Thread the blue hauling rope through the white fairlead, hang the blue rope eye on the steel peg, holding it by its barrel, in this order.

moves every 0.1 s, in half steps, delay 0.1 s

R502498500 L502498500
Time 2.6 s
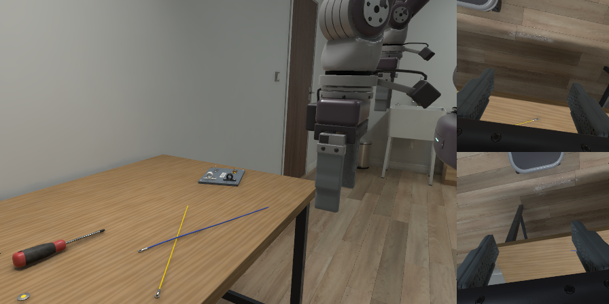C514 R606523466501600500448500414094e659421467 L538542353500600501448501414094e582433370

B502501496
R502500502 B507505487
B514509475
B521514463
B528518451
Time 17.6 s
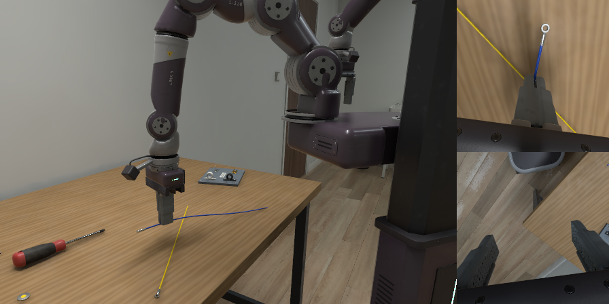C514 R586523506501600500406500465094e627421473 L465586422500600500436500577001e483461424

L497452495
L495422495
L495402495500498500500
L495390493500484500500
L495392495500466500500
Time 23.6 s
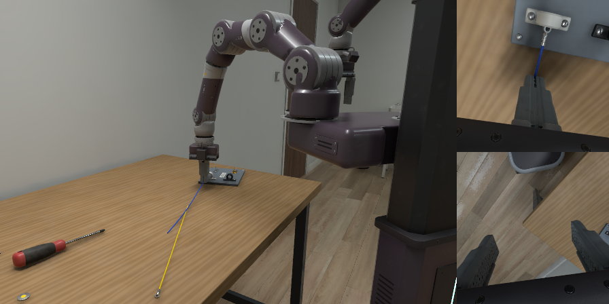C514 R586523506501600499406500465094e627421473 L481593517500600500598500482001e502475490

L508496532
L509498536
L509498536
L508498532
L508498524
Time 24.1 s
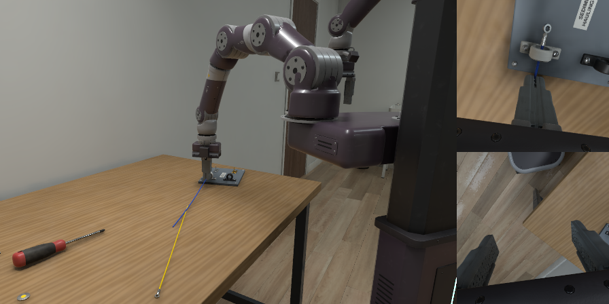C514 R586523506501600499406500465094e627421473 L483593526500600500598500482001e505478494

L504498513
hold
hold
L502496500500500500521
L502498498
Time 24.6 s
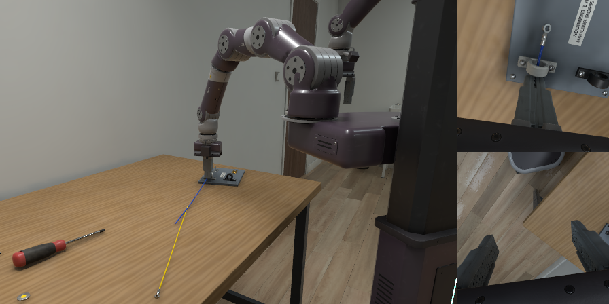C514 R586523506501600499406500465094e627421473 L484593529500600500598500482001e506479495

hold
hold
L500496498
L500486498
L502476498
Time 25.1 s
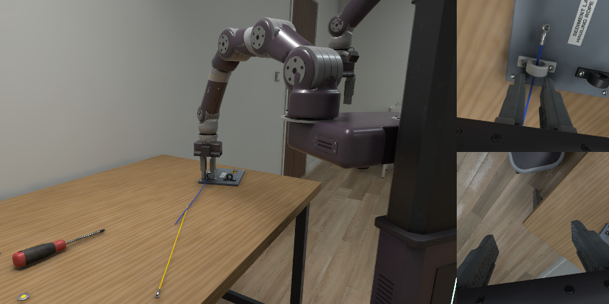C514 R586523506501600499406500465094e627421473 L484593529500600500598499482022e506479495

L504474501
L503478507
L504486521
L508494534
L511498539
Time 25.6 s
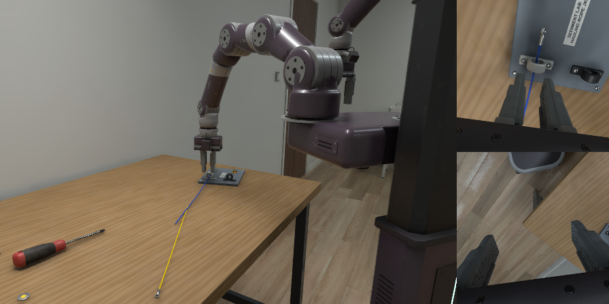C514 R586523506501600499406500465094e627421473 L484588531500600500598500482022e507476495

L509500538
L508502530
L506504520
L502502509
hold
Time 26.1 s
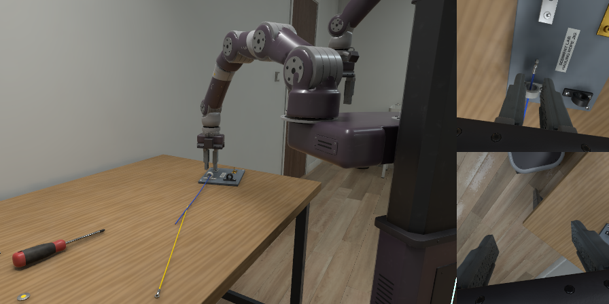C514 R586523506501600499406500465094e627421473 L486589540501600499598499482022e509481499

hold
L502498498
hold
hold
hold
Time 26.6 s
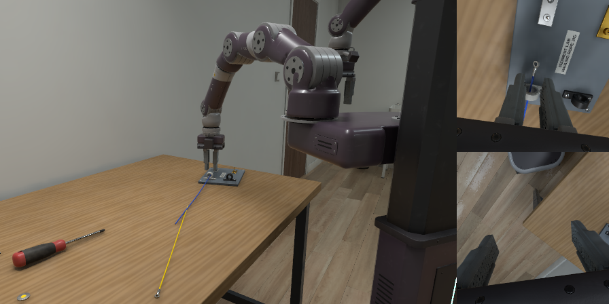C514 R586523506501600499406500465094e627421473 L486589541501600500598499482022e509481499

hold
hold
hold
hold
hold
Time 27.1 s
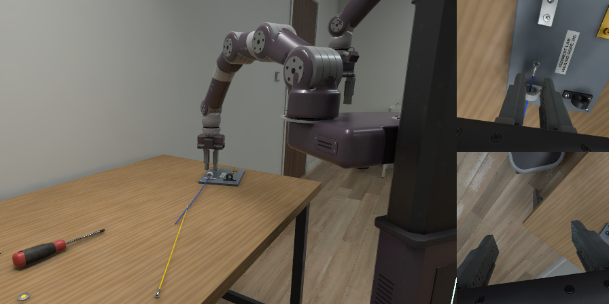C514 R586523506501600499406500465094e627421473 L486589541501600500598499482022e509481499

hold
hold
hold
hold
hold
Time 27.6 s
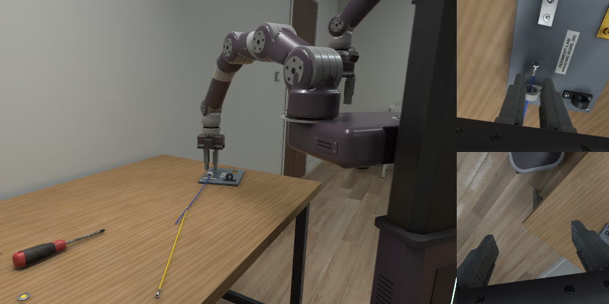C514 R586523506501600499406500465094e627421473 L486589541501600500598499482022e509481499

hold
hold
hold
L502500498
L502506500502500502500
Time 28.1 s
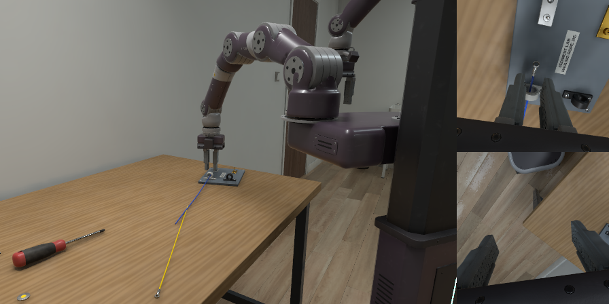C514 R586523506501600499406500465094e627421473 L486589541501600500598499482022e509481499

L500510500502502502500
L500514500500504500500
L502516498500504500500
L502518498
L502514498
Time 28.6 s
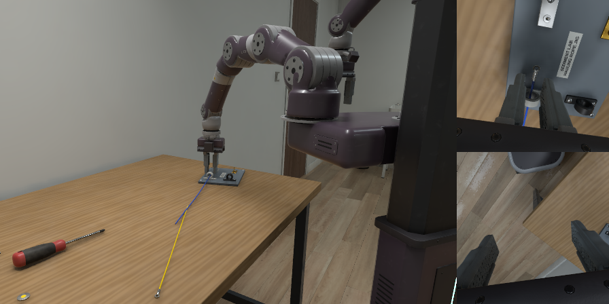C514 R586523506501600499406500465094e627421473 L486593541500600500598500480022e509484500

L502508498
hold
hold
L500496498500500500478
hold
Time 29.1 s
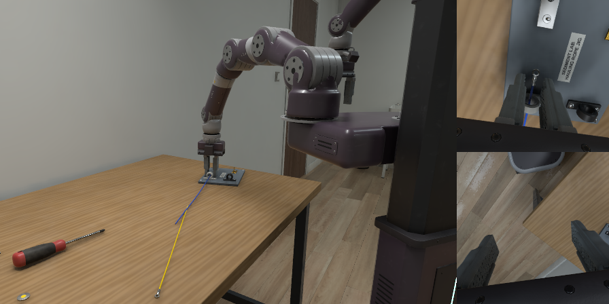C514 R586523506501600499406500465094e627421473 L486595541500600500598500480022e509486500

L502498500
hold
hold
hold
L504492509
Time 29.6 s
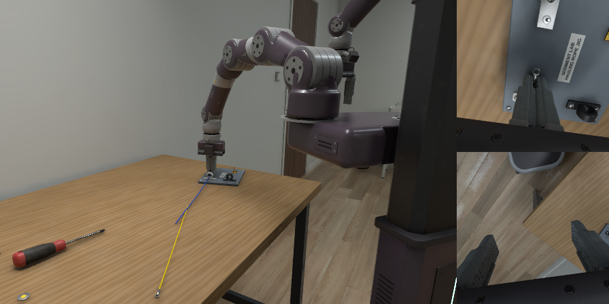C514 R586523506501600499406500465094e627421473 L486595541500600500598500480004e509486500

L506488523
L509484536
L510480543
L511480539
L509486528
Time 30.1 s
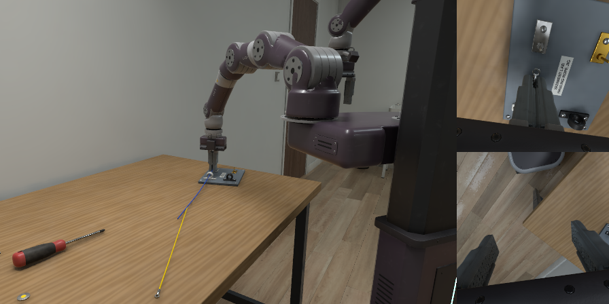C514 R586523506501600499406500465094e627421473 L488592549500600500598500480004e511488502

L503492515
hold
hold
hold
hold
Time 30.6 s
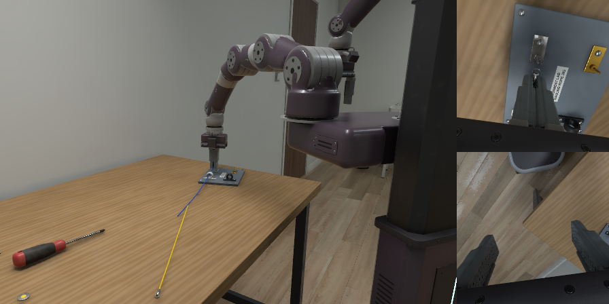C514 R586523506501600499406500465094e627421473 L488590552500600500598500480004e512489503

L502498500500498500508
L503498505
L505500507
L504500509
L503500507
L502504502
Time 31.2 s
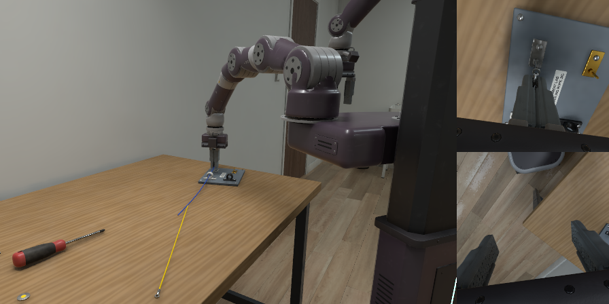C514 R586523506501600499406500465094e627421473 L489591554500600500598500481005e513491504

L500508500
L500510498
L500508498
L502508498
L502508498
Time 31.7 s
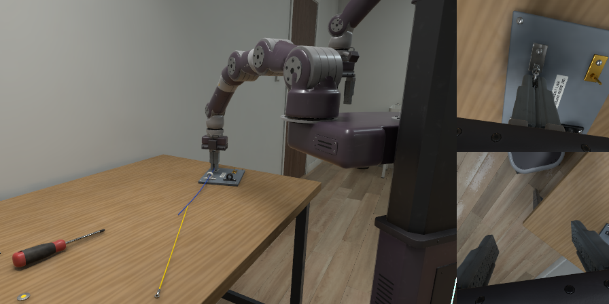C514 R586523506501600499406500465094e627421473 L489593555500600500598500481005e513494504

L502508498
L500506498
hold
hold
L502498498
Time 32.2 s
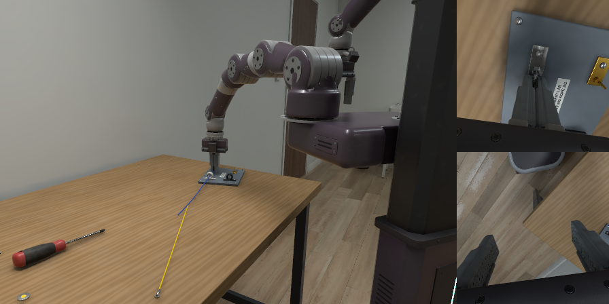C514 R586523506501600499406500465094e627421473 L489595554500600500598500481005e513496504

hold
L502498498500500500515
L500498498
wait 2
L502488498
L502470498
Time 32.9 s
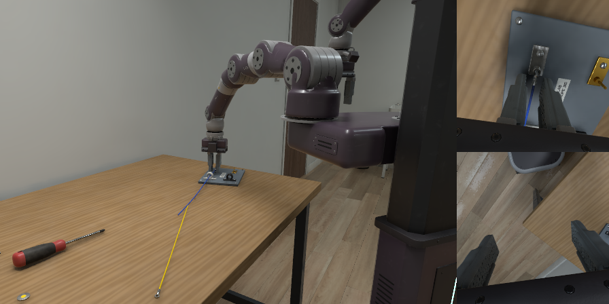C514 R586523506501600499406500465094e627421473 L489595554500600500598500481020e513496504

L501448496500500500529
L501428494
L500418490500500500537
L500414488
L500422488500500502515
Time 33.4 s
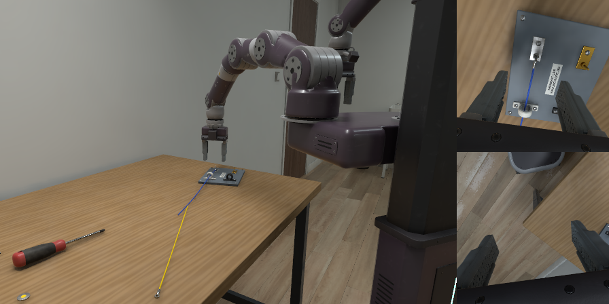C514 R586523506501600499406500465094e627421473 L489581554500600501598500481079e513483503

L500438490
L501460494498502500500
L501482496
hold
hold
